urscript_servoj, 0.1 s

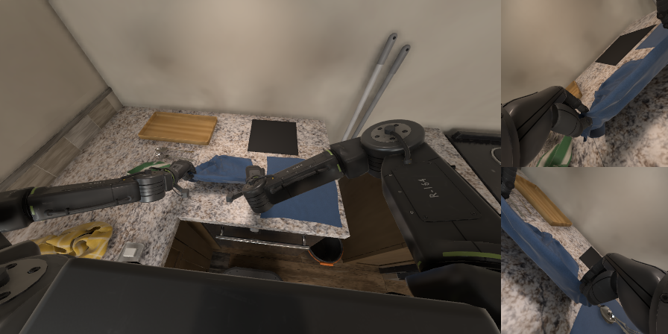R joints 83 12 -120 114 20 -81 116, 444 40 1005, 21 4 -98, 96 15 22, 0, tips 12 43 100, 14 51 105, 2 47 104, -11 44 102, -23 45 92. L joints 50 77 -87 129 4 -47 82, 443 265 1006, 22 -2 -98, -97 11 -22, 0, tips 15 -39 102, 18 -49 107, 2 -40 103, -10 -38 102, -23 -40 92. Torso joints 881. Base. Head 6 54. Camera 126 9 1541, 58 6 -81, 10 -100 0
servoj([1.4518, 0.2074, -2.0974, 1.9982, 0.3436, -1.4153, 2.0233]) # right
rq_move(255) # right
set_thumb([0.012, 0.043, 0.100]) # right
set_index([0.014, 0.051, 0.105]) # right
set_middle([0.002, 0.047, 0.104]) # right
set_ring([-0.011, 0.044, 0.102]) # right
set_little([-0.023, 0.045, 0.092]) # right
servoj([0.8662, 1.3354, -1.5147, 2.2436, 0.0747, -0.8283, 1.4376]) # left
rq_move(255) # left
set_thumb([0.015, -0.039, 0.102]) # left
set_index([0.018, -0.049, 0.107]) # left
set_middle([0.002, -0.040, 0.103]) # left
set_ring([-0.010, -0.038, 0.102]) # left
set_little([-0.023, -0.040, 0.092]) # left
set_torso([0.881])
set_base([0.000, 0.000, 0.0000])
set_head([0.0998, 0.9483])

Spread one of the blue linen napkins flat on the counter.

servoj([1.4172, 0.1672, -2.1641, 2.0103, 0.3358, -1.4199, 2.0857]) # right
set_thumb([0.017, 0.063, 0.087]) # right
set_index([0.017, 0.031, 0.097]) # right
set_middle([0.004, 0.040, 0.101]) # right
servoj([0.7941, 1.3423, -1.5540, 2.2550, -0.0032, -0.8325, 1.4937]) # left
set_thumb([0.017, -0.066, 0.085]) # left
set_index([0.016, -0.025, 0.095]) # left
set_middle([0.004, -0.035, 0.100]) # left
